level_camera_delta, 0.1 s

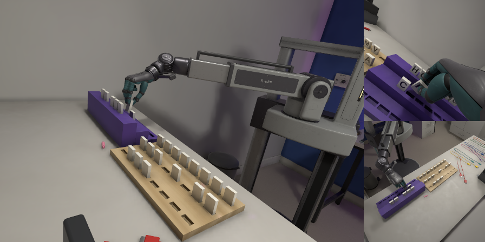R -157 260 881, -20 94 -29, -70 -34 -63, 5, tips 16 38 121, 23 59 122, 7 56 123, -8 29 65, -16 31 57. Base. Camera 1200, 6 33 94, 99 -17 0

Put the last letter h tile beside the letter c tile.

R500513499501500500495t499515494i499494498m498489495r500500499l501500501 B500500500
